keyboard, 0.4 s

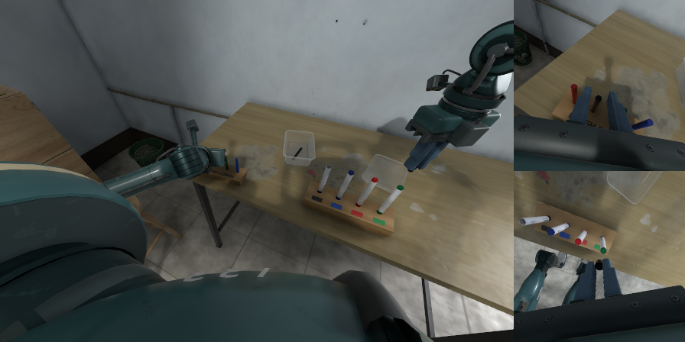R 335 273 290, 0 100 0, 99 0 13, 12. L -140 407 478, 6 57 82, 100 0 -8, 26. Base. Camera 496, 0 72 70, 100 0 0

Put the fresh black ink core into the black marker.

R> x12 L> x26
